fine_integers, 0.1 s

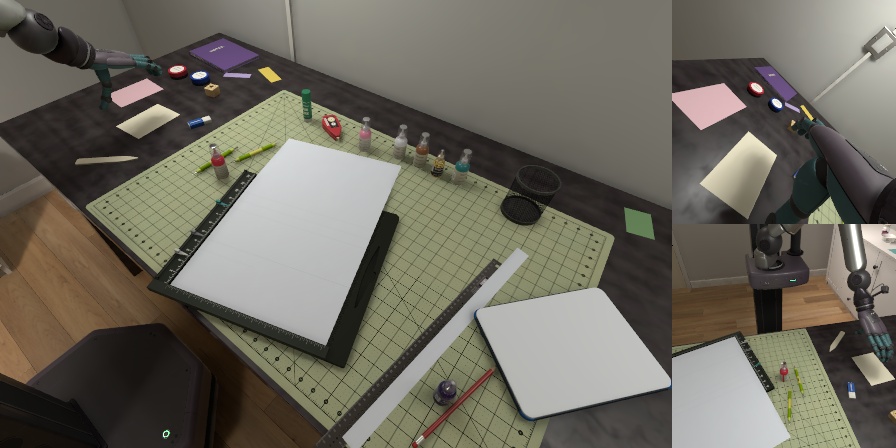R 549 281 104, 11 0 -99, 98 17 10, 96, tips 15 -33 109, 21 127 109, 4 128 110, -13 129 107, -30 123 85. Camera 219 -648 575, 50 40 -76, 62 -78 0
54921,28095,10449,19734,23337,1001,9600,1511,-3343,10870,2103,12740,10904,379,12824,11029,-1266,12850,10663,-3011,12340,8542

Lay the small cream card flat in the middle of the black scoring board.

56088,30386,8160,20856,22479,2971,9600,1502,-3354,10847,2099,12715,10940,380,12818,11066,-1267,12879,10692,-2988,12362,8529
